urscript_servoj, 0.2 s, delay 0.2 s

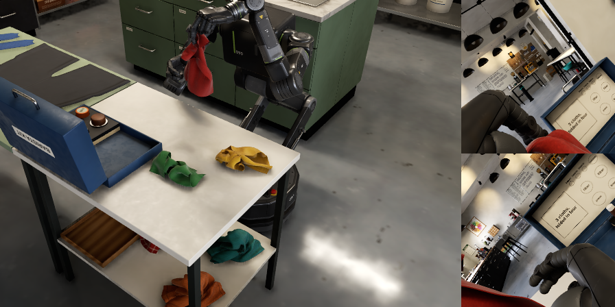R joints 46 12 -34 130 1 -69 116, 527 8 250, 50 87 -4, 87 -50 0, 36, tips 15 21 124, 24 73 125, 6 72 125, -10 40 66, -21 39 60. L joints 97 22 -29 103 48 -93 28, 562 92 417, 52 -24 -82, -74 34 -57, 0, tips 14 -35 125, 24 -49 125, 7 -51 126, -10 -43 56, -22 -42 51. Torso joints 181. Base. Camera 1643 998 1044, -65 -45 -61, -59 81 3
servoj([0.8030, 0.2010, -0.5851, 2.2749, 0.0201, -1.2034, 2.0235]) # right
rq_move(159) # right
set_thumb([0.015, 0.021, 0.124]) # right
set_index([0.024, 0.073, 0.125]) # right
set_middle([0.006, 0.072, 0.125]) # right
set_ring([-0.010, 0.040, 0.066]) # right
set_little([-0.021, 0.039, 0.060]) # right
servoj([1.6943, 0.3912, -0.5023, 1.7951, 0.8432, -1.6215, 0.4838]) # left
rq_move(255) # left
set_thumb([0.014, -0.035, 0.125]) # left
set_index([0.024, -0.049, 0.125]) # left
set_middle([0.007, -0.051, 0.126]) # left
set_ring([-0.010, -0.043, 0.056]) # left
set_little([-0.022, -0.042, 0.051]) # left
set_torso([0.181])
set_base([0.000, 0.000, 0.0000])

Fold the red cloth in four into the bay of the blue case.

servoj([0.8009, 0.2045, -0.5822, 2.2778, 0.0234, -1.2021, 2.0227]) # right
set_middle([0.006, 0.073, 0.126]) # right
set_ring([-0.011, 0.040, 0.066]) # right
set_little([-0.021, 0.039, 0.059]) # right
set_thumb([0.020, -0.077, 0.102]) # left
set_index([0.016, -0.028, 0.114]) # left
set_middle([0.003, -0.029, 0.112]) # left
set_base([0.000, 0.000, -0.0003])
